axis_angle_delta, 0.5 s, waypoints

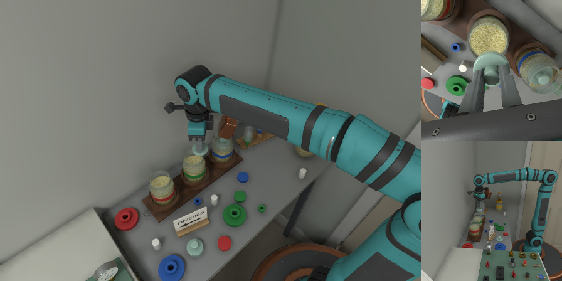R 599 5 980, 0 0 -100, 63 -78 0, 20. Camera 194 389 1595, 46 -50 -73, -75 -67 -2

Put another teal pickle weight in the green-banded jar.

position: 1.9 1.7 -0.8; rotation: -0.01 0.05 1.00 1.5; gripper: 1.3
